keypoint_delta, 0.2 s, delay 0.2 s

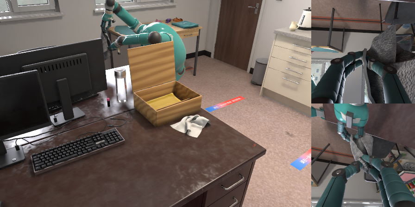R -398 458 1924, -28 94 21, -59 0 -81, 0, tips 0 -5 146, 12 5 147, -12 3 148. L -370 623 1973, -49 49 72, -83 -1 -56, 0, tips 0 9 145, 12 -7 147, -12 -8 146. Base. Camera 810, 0 51 86, 100 -1 0

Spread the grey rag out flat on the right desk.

R500500500503500503498500496t500516492i500487493m500485492 L500500500497500498504500503t500493501i500507501m500508500
